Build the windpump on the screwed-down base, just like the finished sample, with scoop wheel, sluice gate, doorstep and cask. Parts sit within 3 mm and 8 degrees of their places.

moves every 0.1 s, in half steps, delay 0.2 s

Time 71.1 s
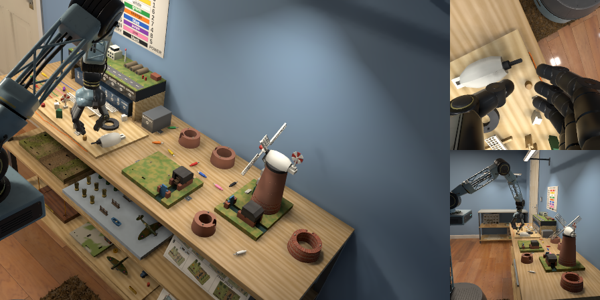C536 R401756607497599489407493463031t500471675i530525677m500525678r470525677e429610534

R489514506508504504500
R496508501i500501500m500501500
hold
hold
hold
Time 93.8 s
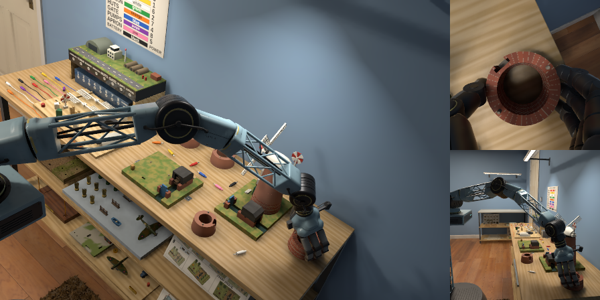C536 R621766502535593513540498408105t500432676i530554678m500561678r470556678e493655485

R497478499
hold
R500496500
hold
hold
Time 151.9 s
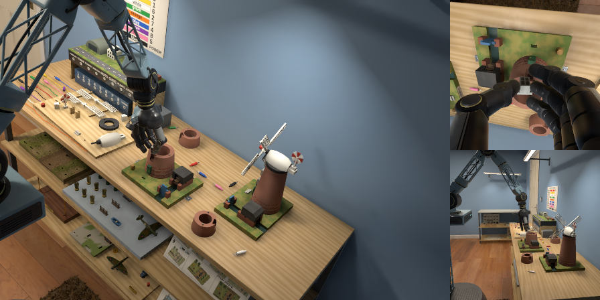C536 R472738567519598503420513559015t500480676i530514677m500518679r470513677e423581504

hold
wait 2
R498504501497500499500t500503499i500501500m500495499
R496508501497500497500t500502499r500501500
R494514502496502495500m500496499
R492516503496502495500
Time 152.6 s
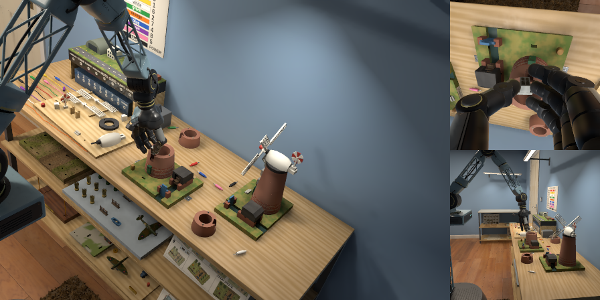C536 R472739567519598503420514559014t500481676i530513677m500518678r470513677e423581505

R494514502
R495512504t500503499m500495498
R496510501t500504499i500499500r500499500
R495506504
R497504503503500501500m500495498
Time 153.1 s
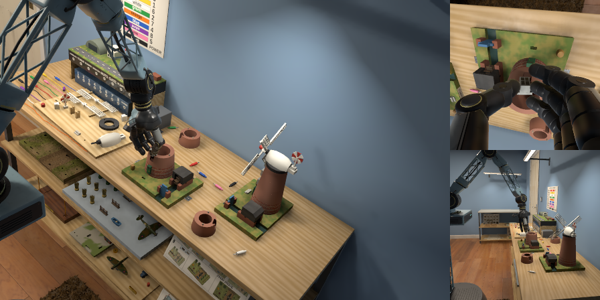C536 R470741568522598500421518559015t500480676i530514677m500518679r470514677e421583510

R498502501503500503500
R501502497504500505500t500503499
R502504499505500507500t500502499i500501500m500495499r500501500
R502504499507500508500
R503504497507500508500
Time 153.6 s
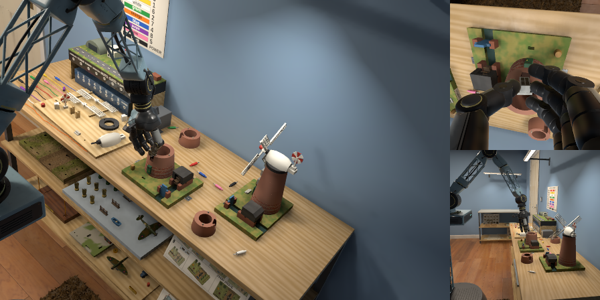C536 R470742568520598502421515559014t500481676i530513677m500518678r470513677e422583509

R503504497507500508500
R503504497505500509500t500504499m500495498
R505504496506500511500i500499500r500499500
R505504496508500510500
R505506496510500509500
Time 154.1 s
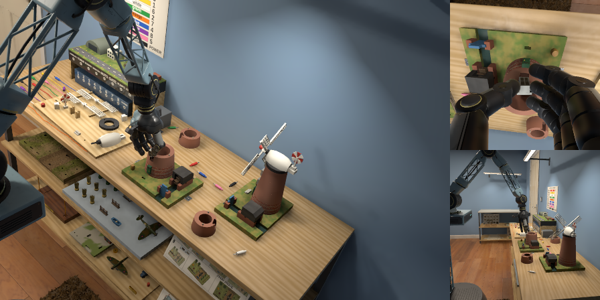C536 R470743568514599507420507560014t500480676i530514677m500518679r470514677e429583504

R503506497508500510500
R503504497507500508500t500503499
R504502499505500507500t500502499i500501500r500501500
Rm500496498
hold
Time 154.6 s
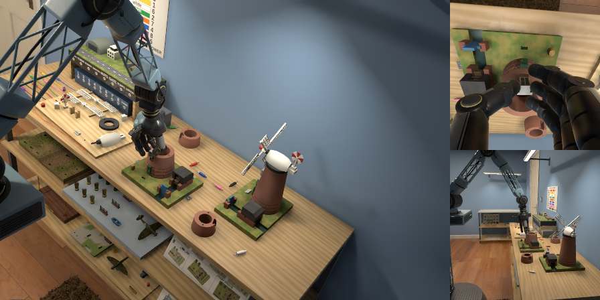C536 R471743567506599513420497560014t500481676i530513677m500518679r470513677e437584497

hold
Rt500504499i500499500m500494499r500499500
R500504500t500506498m500494498
R500506500i500498499m500493498r500498499
R500506500i500499500
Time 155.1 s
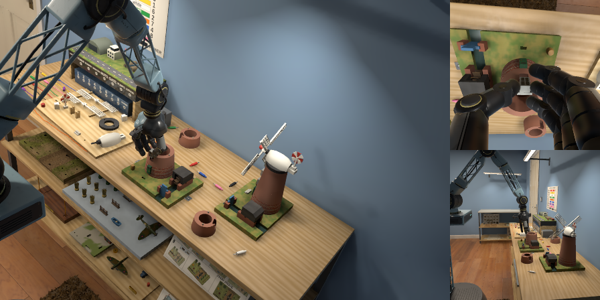C536 R471743567504599514420495560015t500480676i530514677m500518678r470514677e439584495

R500508500t500504499m500494498
R500510500t500503499r500501500
R500510500i500501500m500495498
R500510500r500501501
Rt500503499
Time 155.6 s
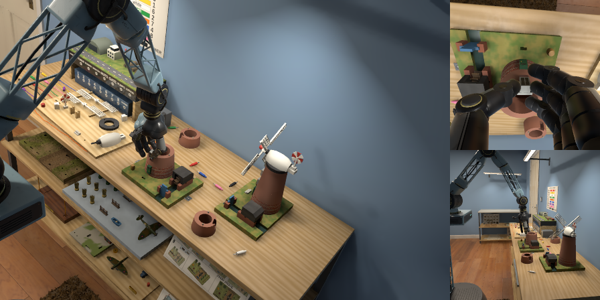C536 R471745567504599514420495560014t500481676i530513677m500518679r470512677e440585496

R500506500m500494498
hold
Rm500495498
hold
hold
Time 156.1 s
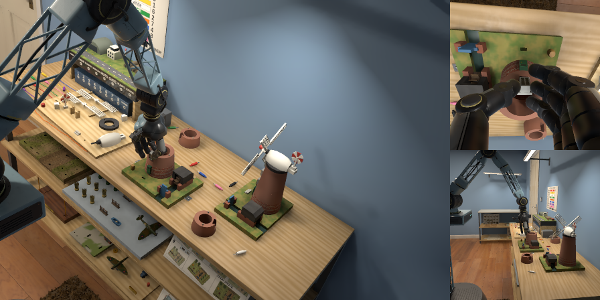C536 R471746567504599514420495560014t500481676i530514677m500518678r470513678e440586497

Rt500501500m500497499
Rt500499500m500500501
Ri500501500m500501500r500501500
hold
Rt500499500i500502500m500501499r500502500
Rt500498500i500502500m500501500r500502500
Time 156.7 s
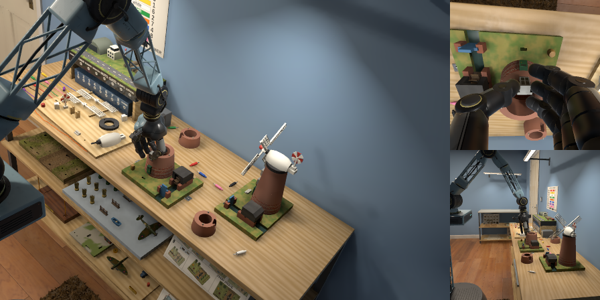C536 R471746567504599514420495560016t500480676i530514677m500519679r470513678e440586497

Rt500494500i500506500m500505500r500506500
Rt500493500i500509501m500507500r500510501
Ri500509501m500505500r500510501
hold
Rr500503500
